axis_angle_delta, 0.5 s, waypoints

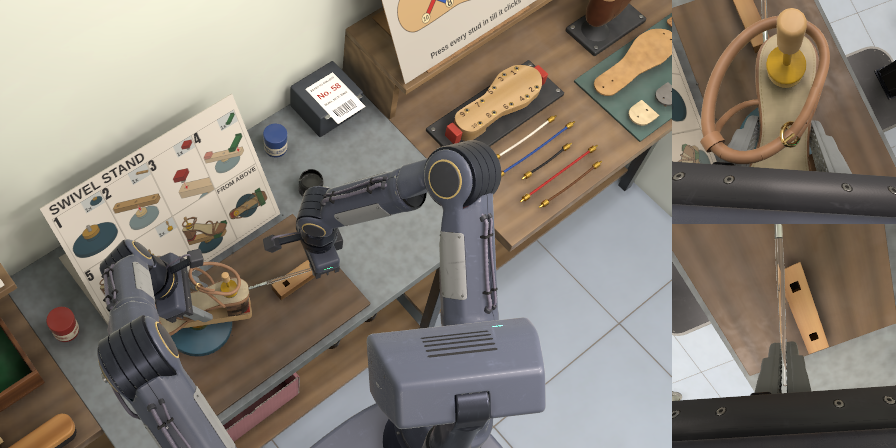R 463 -208 907, 1 -1 -100, 95 -30 1, 5. L 527 11 926, -23 -44 -87, -89 46 0, 51. Base. Camera -161 325 2590, 35 -32 -88, -62 -78 4

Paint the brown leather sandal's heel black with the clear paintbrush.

right position: 0.9 -0.2 0.3; rotation: 0.03 0.15 0.99 4.6; gripper: 0.0
left position: 0.2 -0.1 -0.1; rotation: -0.17 -0.09 0.98 0.6; gripper: 3.3
base: 0.0 0.0 0.0
